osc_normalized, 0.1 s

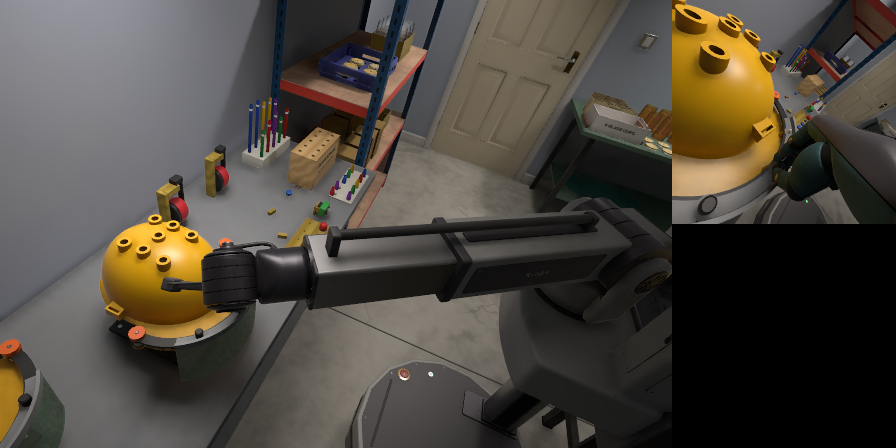R 626 306 195, 0 0 -100, 31 -95 0, 6, tips 15 38 122, 23 59 122, 6 58 123, -8 29 64, -17 31 57. Base. Camera 395 671 782, 18 -74 -65, -91 -38 18

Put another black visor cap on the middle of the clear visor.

[0.000, 0.000, -0.014, 0.000, 0.000, 0.000, 1.00, -0.001, -0.013, 0.006, 0.000, 0.000, 0.000, 0.000, 0.000, 0.000, 0.000, 0.000, 0.000, 0.000, 0.000, 0.000, 0.000, 0.000, 0.000]
